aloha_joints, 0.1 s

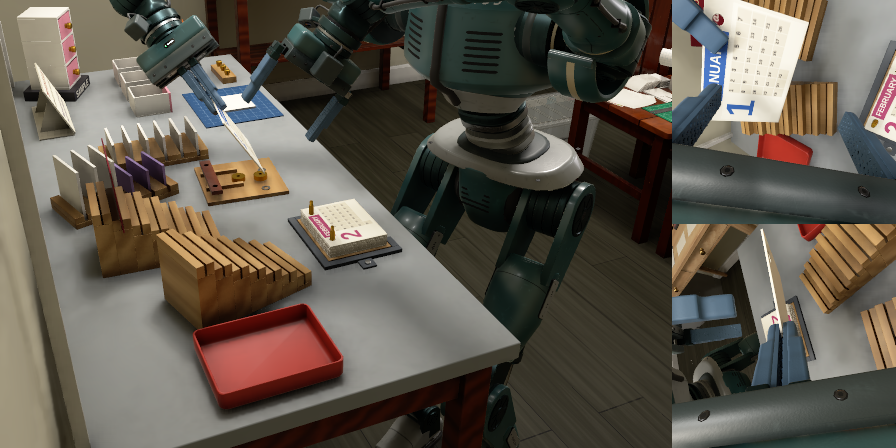R joints 113 58 -112 94 -33 68 -26, 461 -180 1042, -9 73 -68, 73 -41 -54, 1. L joints 120 8 -102 115 -106 64 -4, 400 -100 1031, 53 -31 -79, -69 38 -62, 110. Torso joints 355. Base. Camera 1125 682 1464, -63 -59 -51, -68 73 0
[2.086, 0.135, -1.777, 2.002, -1.844, 1.113, -0.062, 1.00, 1.976, 1.011, -1.956, 1.649, -0.582, 1.192, -0.453, 0.01, 0.355, 0.000, 0.000, 0.000]

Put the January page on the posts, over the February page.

[2.083, 0.120, -1.832, 2.029, -2.014, 1.076, 0.040, 1.00, 1.913, 0.983, -1.950, 1.610, -0.479, 1.233, -0.434, 0.00, 0.355, 0.000, 0.000, 0.000]
